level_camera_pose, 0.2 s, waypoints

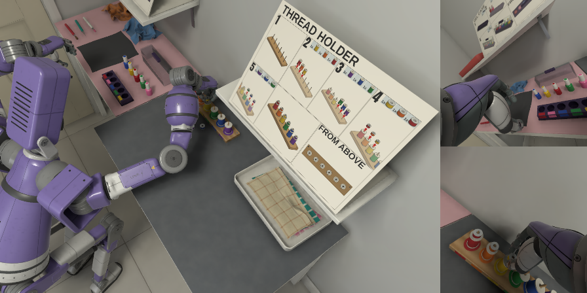R -54 998 925, 3 100 2, 76 -4 65, 13, tips 15 32 125, 21 60 125, 4 60 125, -13 55 122. L -597 879 1022, 16 94 30, -44 34 -83, 40, tips 15 -19 124, 21 -74 126, 4 -74 125, -13 -74 122. Base. Camera 1081, 0 83 56, 100 0 0
R486750481503600502576496565013t500500500i500500500m500500500r500500500 L351720505516594530456534417040t500500500i500500500m500500500r500500500 B500500500

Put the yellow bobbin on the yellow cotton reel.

R486751481503600502576496565000t500508498i500496499m501495498 L351720506516594530456534417040i500501500m500501500
